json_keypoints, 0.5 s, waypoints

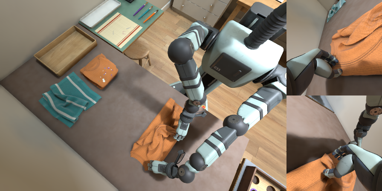R 468 14 824, 3 1 -100, 93 36 3, 51, tips 12 8 104, 18 71 106, 3 71 105, -11 72 102. L 678 4 795, 2 -3 -100, -51 86 -3, 20, tips 13 -23 104, 18 -55 106, 3 -56 105, -11 -56 102. Base. Camera 702 -131 1616, -33 -18 -93, -61 79 7
{"right": {"points": [464.9, 12.3, 943.5, 435.2, 1.0, 822.5, 501.5, 26.6, 824.7], "thumb": [12.0, 7.6, 104.4], "index": [17.7, 71.2, 105.6], "middle": [3.5, 71.4, 105.4], "ring": [-10.7, 71.8, 102.2]}, "left": {"points": [676.4, 7.5, 915.1, 668.2, 21.2, 794.4, 688.7, -13.4, 795.8], "thumb": [12.8, -22.9, 104.3], "index": [18.0, -55.4, 105.7], "middle": [3.5, -56.0, 105.1], "ring": [-10.7, -56.3, 102.0]}, "base": [0.0, 0.0, 0.000]}

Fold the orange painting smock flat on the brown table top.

{"right": {"points": [472.0, 16.4, 924.1, 441.9, 4.1, 803.2, 508.6, 29.8, 805.1], "thumb": [12.2, 7.3, 104.4], "index": [17.6, 71.3, 105.4], "middle": [3.6, 71.1, 105.4], "ring": [-10.6, 71.5, 102.0]}, "left": {"points": [675.9, 8.0, 910.0, 666.1, 23.3, 789.3, 688.6, -14.6, 790.7], "thumb": [13.4, -19.7, 104.6], "index": [17.0, -56.8, 104.9], "middle": [3.7, -56.5, 105.3], "ring": [-10.7, -56.7, 102.0]}, "base": [0.0, -0.1, 0.000]}
